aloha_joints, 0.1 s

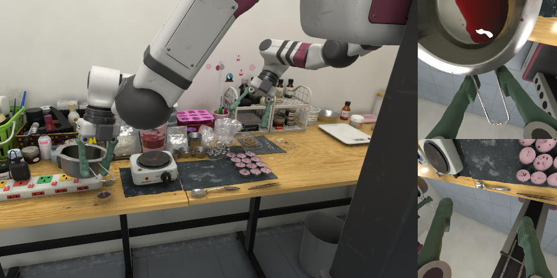R joints 47 -12 45 35 -95 42, 454 34 205, -32 54 -78, -41 -82 -40, 100. L joints 0 33 87 22 -96 22, 298 487 147, -16 19 -97, 39 -89 -24, 26. Torso joints 938. Camera -333 386 506, 88 -25 -41, -26 -97 4
[0.004, 0.575, 1.510, 0.381, -1.678, 0.380, 0.26, 0.814, -0.205, 0.789, 0.615, -1.666, 0.735, 1.00, 0.938]

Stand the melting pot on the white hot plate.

[0.038, 0.572, 1.563, 0.486, -1.735, 0.532, 0.00, 0.814, -0.204, 0.788, 0.616, -1.666, 0.734, 1.00, 0.938]
